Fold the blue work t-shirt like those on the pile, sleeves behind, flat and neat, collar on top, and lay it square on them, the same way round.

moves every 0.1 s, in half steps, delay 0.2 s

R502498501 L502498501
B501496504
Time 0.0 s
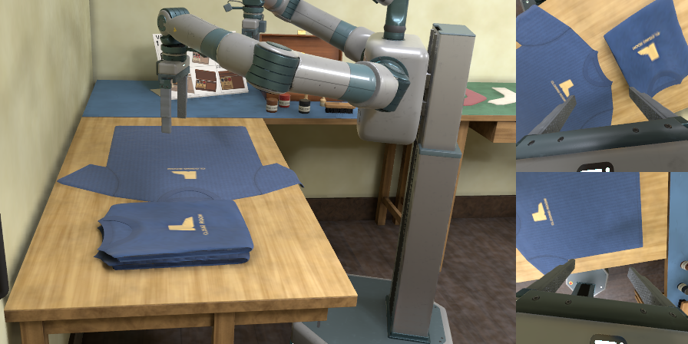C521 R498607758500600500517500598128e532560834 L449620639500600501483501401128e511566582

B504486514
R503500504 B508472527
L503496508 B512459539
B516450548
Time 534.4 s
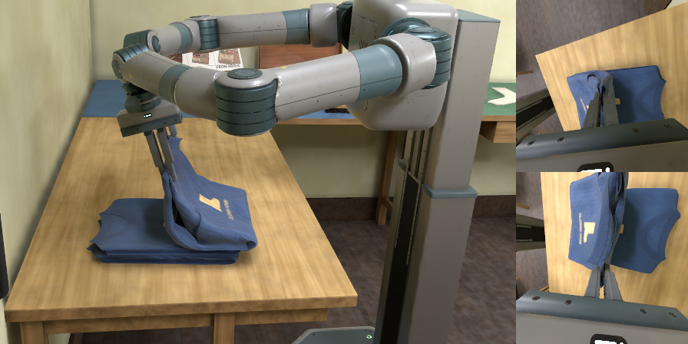C521 R452628610528596502404528492008e464566688 L456628560528596502404528493007e497563498

R476514500502500496500 L476514500499500497500
R476514500e499502478 L476514500501500498500
R476516500501500498500e499504478 L476514500501500498500
R476516500499502497500e498502477 L476516500501500498500
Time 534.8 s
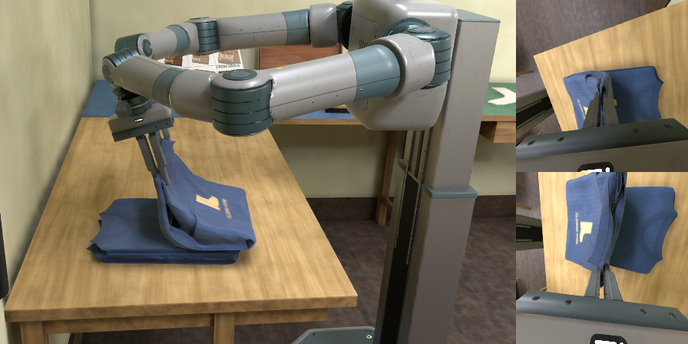C521 R448630609530595502405530492008e464567685 L452631560530595502405530492007e495564502

R476516500 L476516500499500497500
R476516500499500497500 L477518498499500497500
R478518499501500498500 L478518499499500497500
R478518499501500498500 L478518501
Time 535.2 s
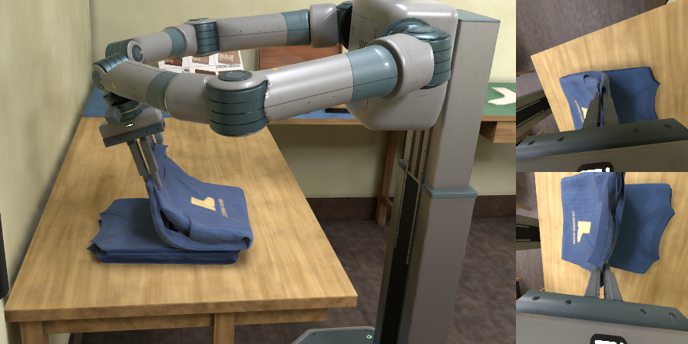C521 R444633609531595502405531493008e464568683 L448633560531595503405531492007e493566505

R480518500501500498500 L480518500501500498500
R482516501499500497500 L482516501501500498500
R485514500 L485514500
R488510501501500498500 L488510501501500498500
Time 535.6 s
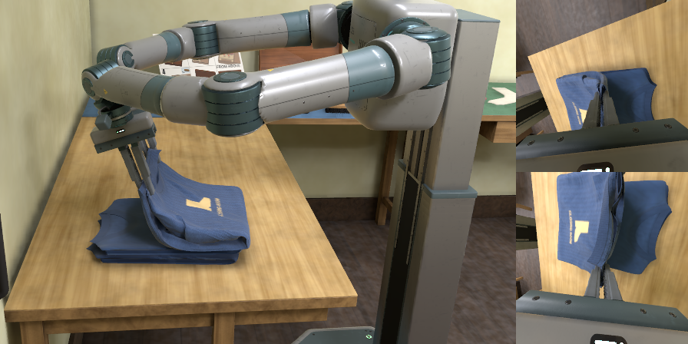C521 R440637609533594503406533493008e464569679 L443637559532595502406533492007e492567509

R493508501 L493508501
R497504501
L500500500
hold
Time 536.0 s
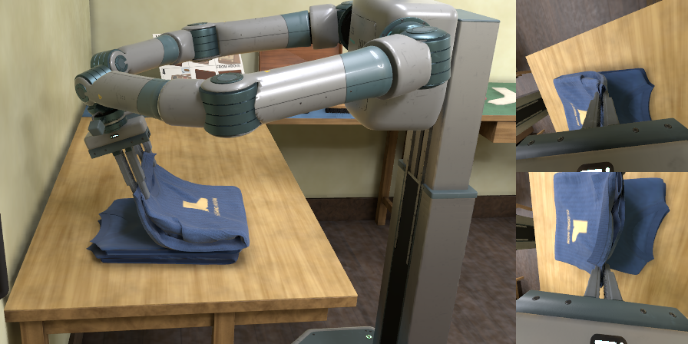C521 R437639609534594503406534493008e464570677 L441639559534594503406534493007e490568512

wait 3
R500498500 L499498502
R497498501499500497500 L497498501499500497500
R496500500 L495500502
R491502500 L493502501
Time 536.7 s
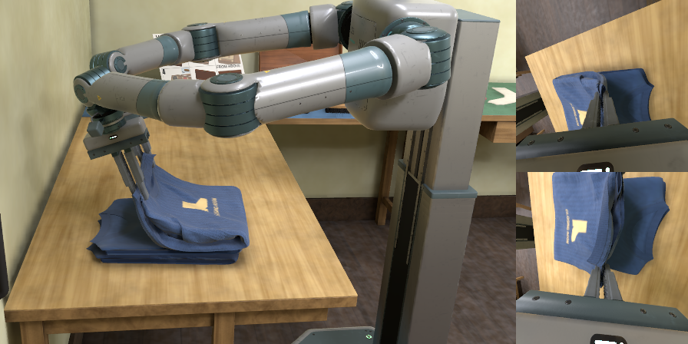C521 R437639609534594503406534493008e464570676 L441639559534594503406534493007e490568512

R488502501501500498500 L489502499499500497500
R487502500501500498500 L487504499
R485504500 L485504500
R483504499499500497500 L485504500501500498500
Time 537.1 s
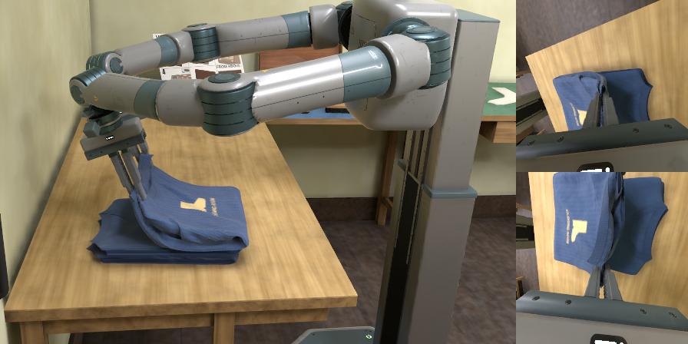C521 R435640608535594503407535492008e464570674 L439640559535594503407535492007e489569514

R485504500 L485502500502500496500
R487502500 L487502500
R490502502501500498500 L490502502
R493500501 L493500501
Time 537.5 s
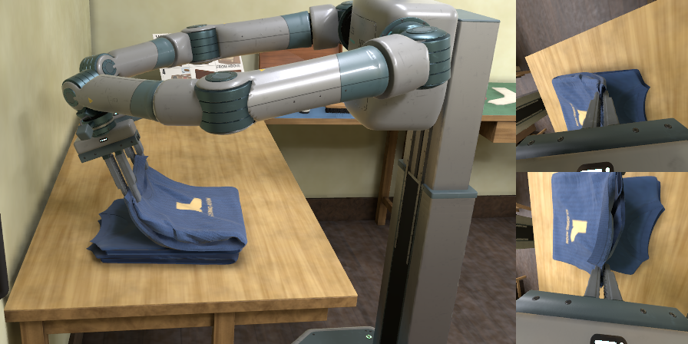C521 R432641608536593503407536492008e464570671 L436641559536593503407536493007e488569518

L498500499498500499500
L500498500
hold
hold
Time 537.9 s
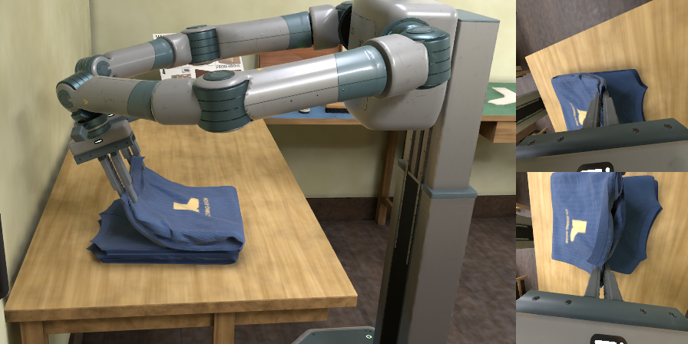C521 R430641608537593503407537493008e464570668 L434641559537593503407537493007e487569521

hold
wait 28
R502500501 L502500501
R500504500 L500504500
R497508501 L497508501
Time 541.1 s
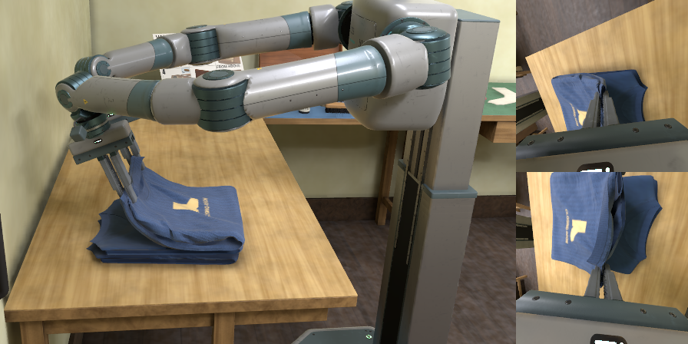C521 R430641608537593503407537493008e464570668 L434641559537593503408537493007e487569521

R496512500 L496512500
R493516501 L493516501
R493520501 L492520498
R493522501 L491522500
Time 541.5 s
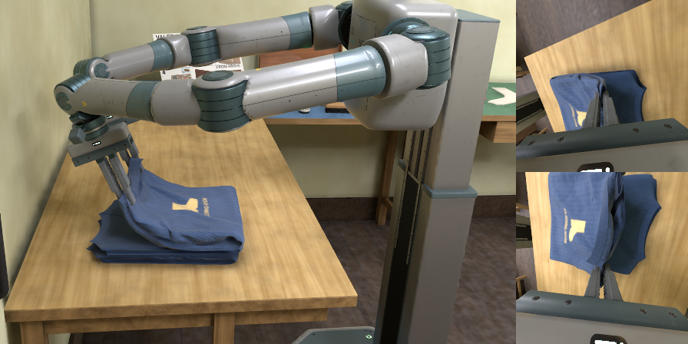C521 R429643608537593503407537493008e464571667 L433643559537593503408537493007e486570523

R491522500 L491524500
R491522500 L493524501
R491524500 L493524501
R493524501 L493522501
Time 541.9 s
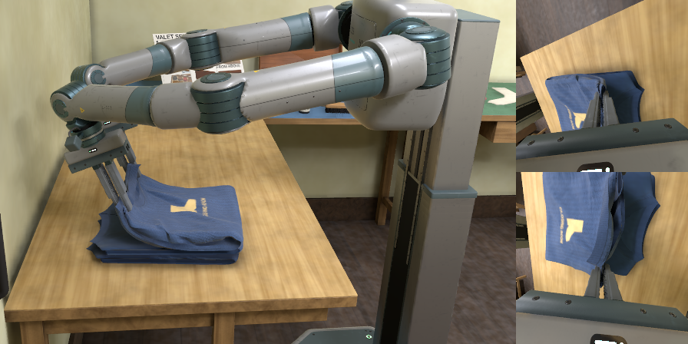C521 R428647608537593503408537493008e465573664 L431647558537593503408538493007e485571526

R493524501 L493522501
R493524501 L493524501
R495524502 L494526499
R495524502 L495526502
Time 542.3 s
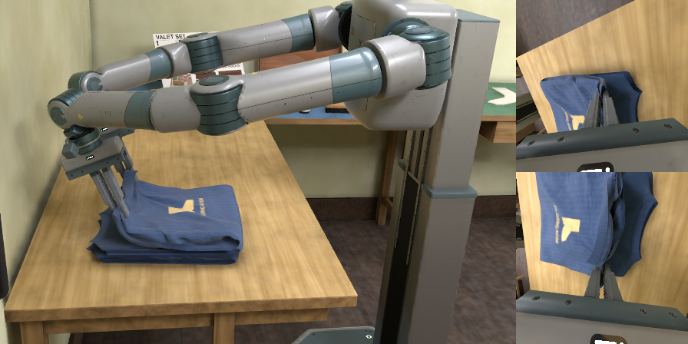C521 R426651608537593503408537493008e466575661 L429651558537593503408538493007e485573530

R495524502 L496524500
R495524502 L497524501
R497524501 L497524501
R499524502 L497522501
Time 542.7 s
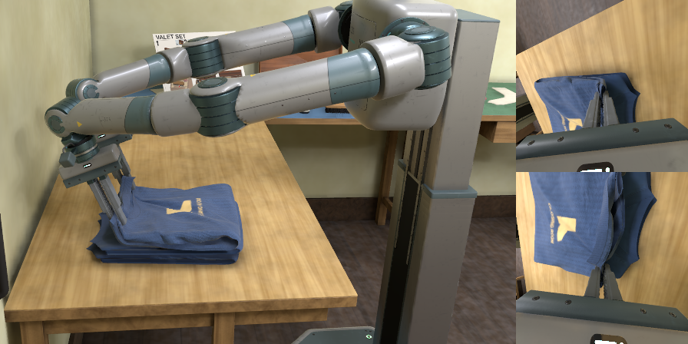C521 R424655608537593503408538493008e467576656 L428655558537593503408538492007e484576534

R499520502 L500520500
R501516503 L502516501
R501512503 L502512501
hold
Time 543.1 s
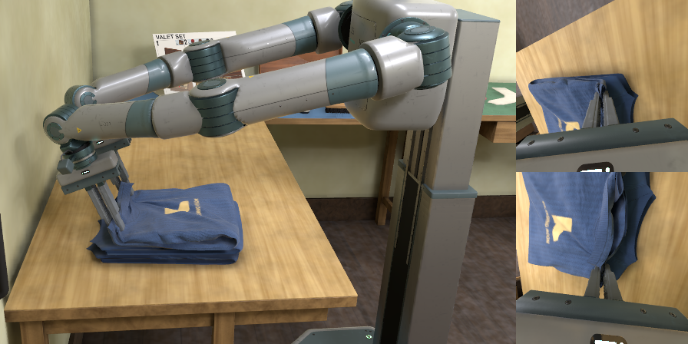C521 R423659608537593503408538492008e468578651 L427659558537593503408537493007e484577539

hold
R505502503
hold
hold
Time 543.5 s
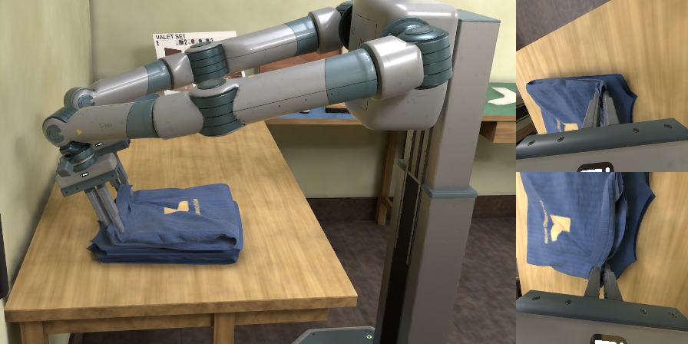C521 R422660607538593503408538492008e470578647 L426660558537593503408537493008e483578542

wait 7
R507506503 L507506499
R507512503 L509510500
R507516503 L509514500
R507518503500500500510 L509516500500500500509
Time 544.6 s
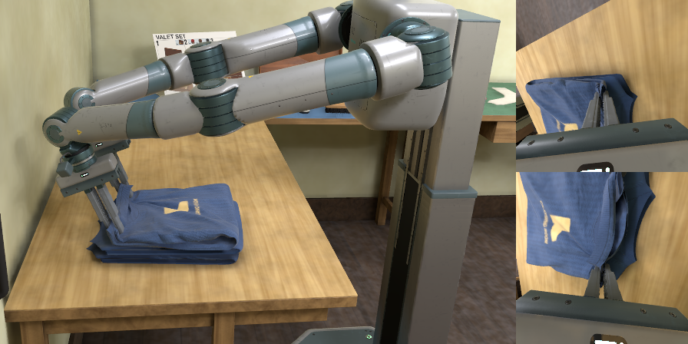C521 R423660607538593503408538492008e470578647 L426661558537593503408537493008e483578542

R504516502502500501507 L504514500
R501508503502500501509e529496423 L500508500500500500511
R499498502501500503500e518494451 L496498500501500503500
R496494503499500506521e499498497 L492498498500500504514
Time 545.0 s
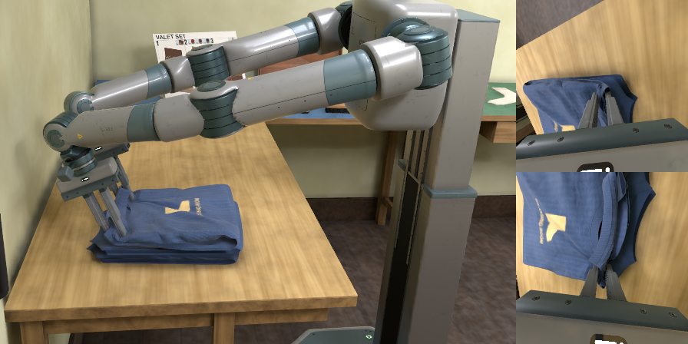C521 R422663607538592503408538493017e471579644 L426663558538593503408538493027e483579543

R489494504500500509500e490498531 L487494499498500508500
R485494504499500511515 L485494500499500511516
R483494503500500515500 L483494499498500514500
R487496500500500515515 L484496497499500517515
